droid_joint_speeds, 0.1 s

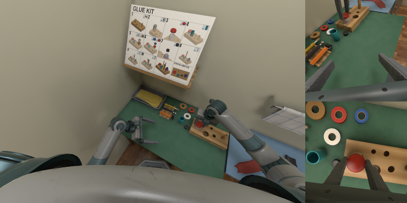R joints 16 42 -34 118 38 -101 66, 469 -305 84, 10 -5 -99, -39 -92 0, 51. L joints -10 14 -17 128 50 -82 -49, 364 14 119, 15 -75 -65, -98 -19 0, 127. Torso joints 855. Base. Head 6 54. Camera 125 6 800, 58 6 -81, 10 -100 0

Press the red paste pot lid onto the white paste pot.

[0.00, -0.01, -0.01, -0.03, -0.02, 0.02, -0.01, 0.67, 0.00, 0.00, 0.00, 0.00, 0.00, 0.00, 0.00, 0.01, 0.000, 0.000, 0.000, 0.00, 0.00, 0.00]
